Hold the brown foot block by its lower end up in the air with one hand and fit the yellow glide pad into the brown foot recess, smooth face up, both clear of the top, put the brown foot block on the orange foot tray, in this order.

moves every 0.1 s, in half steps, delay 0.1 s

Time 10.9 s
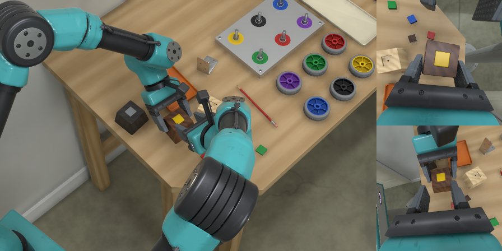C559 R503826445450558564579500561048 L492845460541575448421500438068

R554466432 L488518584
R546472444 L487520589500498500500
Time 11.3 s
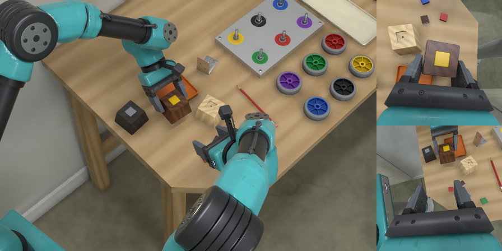C559 R514819430450558564579501561060 L489849478541575448422499438068

R503498495 L488520587501498498500
R500500500 L488522580
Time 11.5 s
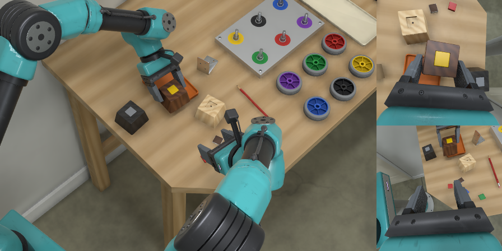C559 R516818428450558564579501561060 L488851488541575448422499438068

L490522565
L495518542
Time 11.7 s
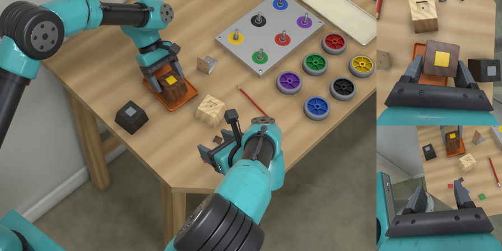C559 R516818428450558564579501561060 L486853497542575448422500437068

L498514522
L499508509
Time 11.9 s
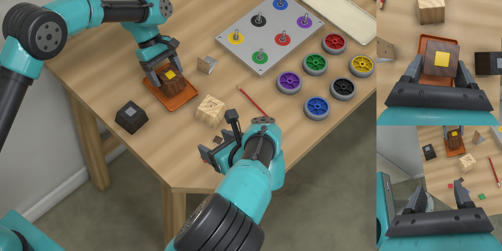C559 R516818428450558564579501561060 L486855502542575448422500437068

hold
hold
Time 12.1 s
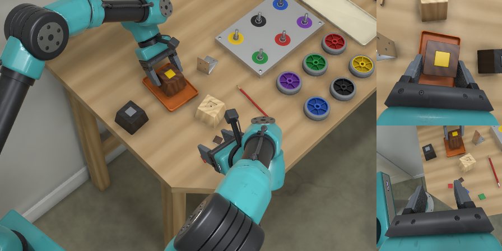C559 R516818428450558564579501561060 L486857503542575448422500437068

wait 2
L500508500
L499516502
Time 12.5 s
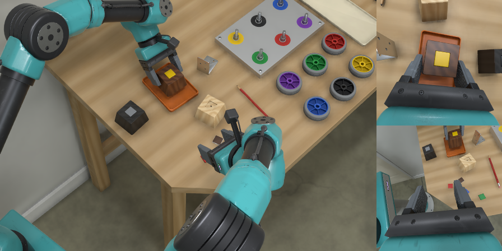C559 R516818428450558564579501561060 L486857503542575448422500437068

L497522501
L498520499500498500500
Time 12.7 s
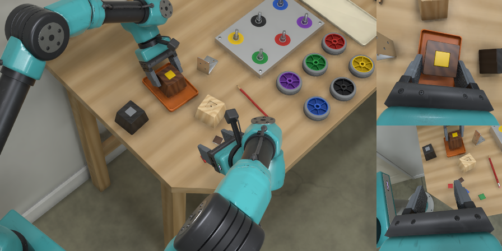C559 R516818428450558564579501561060 L486858503542575448422500437068

L500516500
L500510500
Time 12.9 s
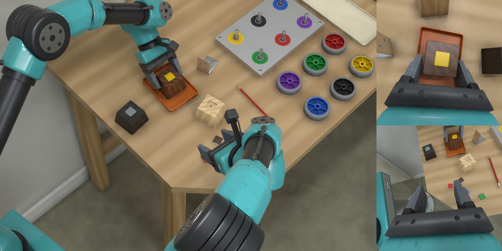C559 R516818428450558564579501561060 L485861503542575449423500437068

hold
hold
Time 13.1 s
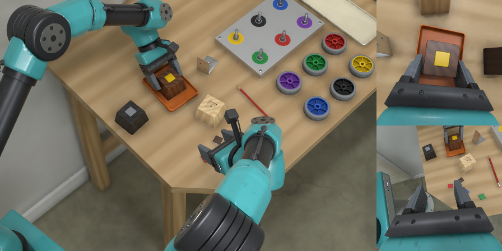C559 R516818428450558564579501561060 L485862503542575449423500436068

L500502500500500500510
L500502500500500500506
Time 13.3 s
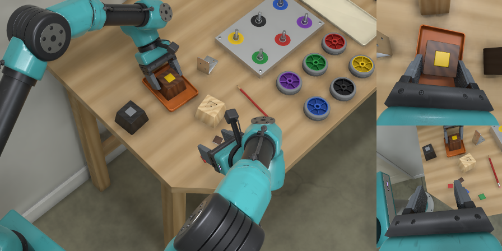C559 R516818428450558564579501561060 L485862503542575449423500436068

hold
hold
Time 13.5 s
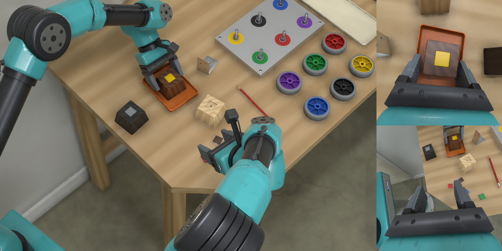C559 R516818428450558564579501561060 L485862503542575449423500436074

L500494500
L500486500
L500470500
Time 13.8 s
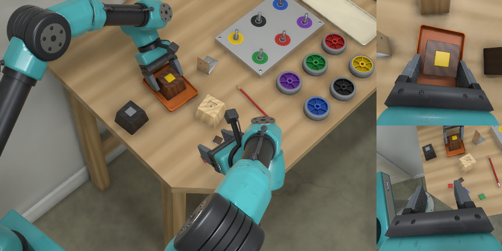C559 R516818428450558564579501561060 L485862503542575449423500436074

L500454500500500500503
L498440503500500500510
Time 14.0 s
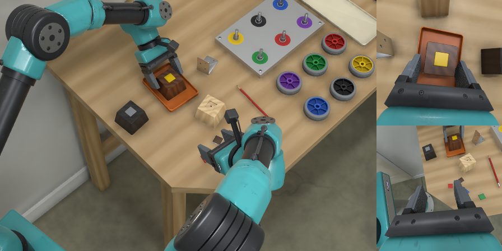C559 R516818428450558564579501561060 L485859503542575449423500436074

L493430507
L489426514500502500504
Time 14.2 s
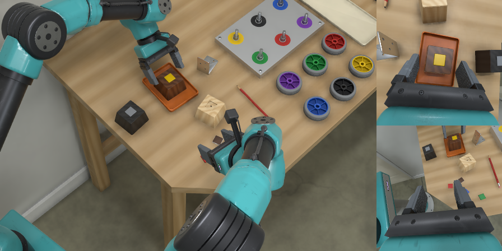C559 R516818428450558564579501561060 L485852504542575449423500436084

L486426519
L487438518
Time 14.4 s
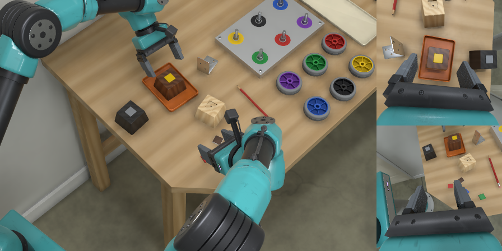C559 R516818428450558564579501561060 L484844505542575449423500437088

L489454514
L493476507
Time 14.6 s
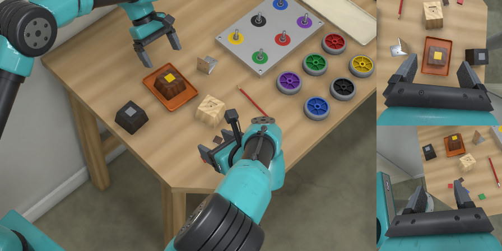C559 R516817428450558564579501561060 L482837507542575449422500437088

L496490502
hold
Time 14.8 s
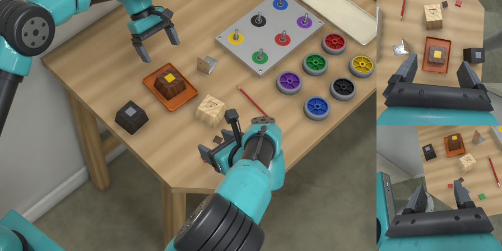C559 R516818428450558564579501561060 L482834508542575449422500437088

hold
hold
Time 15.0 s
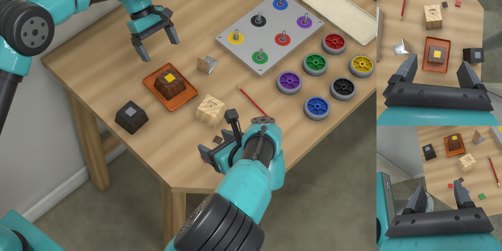C559 R516818428450558564579501561060 L481833508542575449422500437088

hold
hold
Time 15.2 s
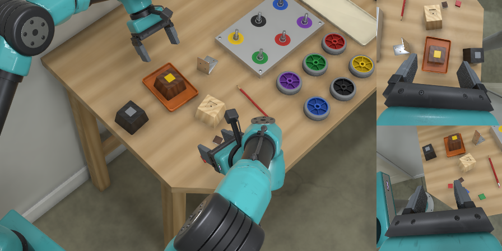C559 R516818428450558564579501561060 L481833508542575449422500437088

hold
hold
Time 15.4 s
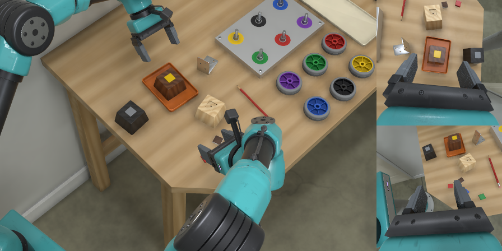C559 R516818428450558564579501561060 L481833508542575449422500437088

hold
hold
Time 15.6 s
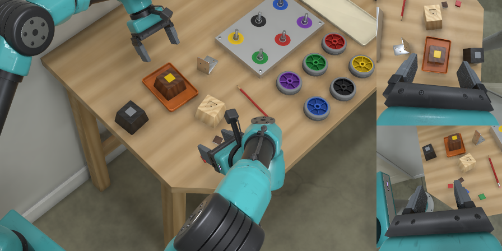C559 R516818428450558564579501561060 L481833508542575449422500437088

done
